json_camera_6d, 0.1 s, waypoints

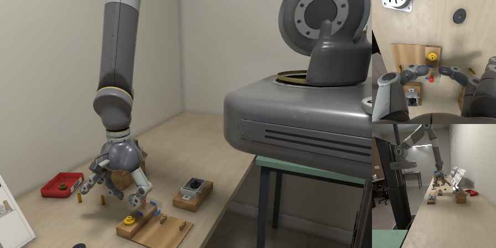R -163 205 712, 3 95 31, -89 -12 45, 20, tips 0 -23 158, 30 124 157, 0 20 161, -30 124 157. Base. Camera 512, -3 -95 -31
{"arm": {"position": [-0.163, 0.205, 0.712], "rotation": [-0.463, 0.286, -0.839, -0.886, -0.116, 0.449], "gripper": 0.020, "thumb": [0.000, -0.023, 0.158], "index": [0.030, 0.124, 0.157], "middle": [0.000, 0.020, 0.161], "ring": [-0.030, 0.124, 0.157]}, "base": [0.000, 0.000, 0.000]}

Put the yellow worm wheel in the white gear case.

{"arm": {"position": [-0.158, 0.233, 0.717], "rotation": [-0.452, 0.287, -0.844, -0.891, -0.116, 0.438], "gripper": 0.021, "thumb": [0.000, -0.023, 0.158], "index": [0.030, 0.125, 0.157], "middle": [0.000, 0.020, 0.160], "ring": [-0.030, 0.125, 0.157]}, "base": [0.000, 0.000, 0.001]}
